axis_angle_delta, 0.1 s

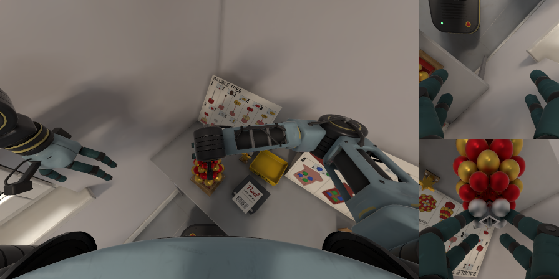R 397 10 251, 47 4 -88, -9 100 0, 33, tips 19 -24 131, 19 25 131, -19 22 130, -19 -22 130. L 275 331 345, -1 -1 -100, -3 100 -1, 103, tips 19 60 131, 19 -60 131, -19 -59 131, -19 59 131. Base. Head 0 54. Camera 125 2 701, 58 0 -81, 0 -100 0

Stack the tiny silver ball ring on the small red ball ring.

right position: 0.0 0.0 -0.6; gripper: 1.8; thumb: 0.0 0.4 -0.2; index: 0.0 -0.7 -0.2; middle: 0.0 -0.3 -0.2; ring: 0.0 0.3 -0.1
left position: 0.0 0.0 0.0; gripper: 10.4; index: 0.0 0.0 0.0; middle: 0.0 0.0 0.0; ring: 0.0 0.0 0.0
base: 0.0 0.0 0.0
